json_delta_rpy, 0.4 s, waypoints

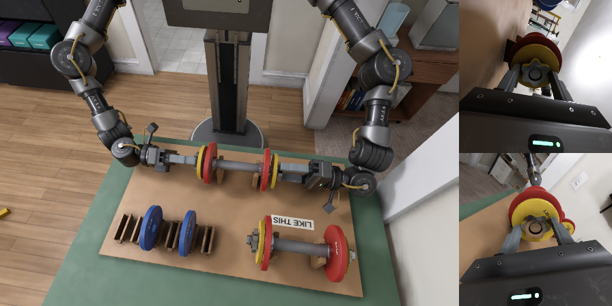R 572 8 907, -1 100 0, 54 0 84, 61. L 572 263 907, 1 -100 0, 14 0 99, 61. Camera 921 171 1500, -55 -9 -83, -15 99 -1

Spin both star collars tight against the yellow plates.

{"right": {"position": {"x": 0.2, "y": -0.3, "z": 0.0}, "rotation": {"roll": -0.1, "pitch": -12.0, "yaw": 0.0}}, "left": {"position": {"x": 0.3, "y": 0.0, "z": 0.2}, "rotation": {"roll": -0.1, "pitch": 11.9, "yaw": 0.0}}}
